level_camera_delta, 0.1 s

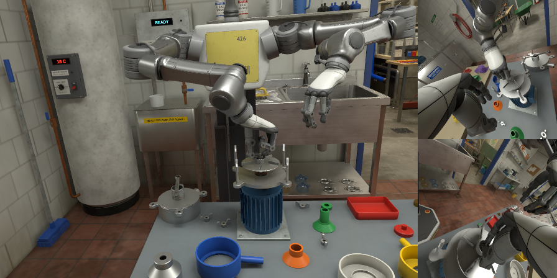R 129 359 851, -1 100 -1, 94 1 34, 0, tips 18 40 122, 19 63 123, 7 47 69, -11 45 61. L 295 260 858, 0 100 0, 77 0 64, 40, tips 14 -23 134, 26 -78 135, 7 -79 135, -11 -43 71. Base. Camera 602, -2 32 95, 100 7 0

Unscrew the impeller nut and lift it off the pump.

R502501501501439501501t501508497i501491496m500500499r500501500 L500500500500500500501t500500500i500500500m500500500r500500499 B500500500
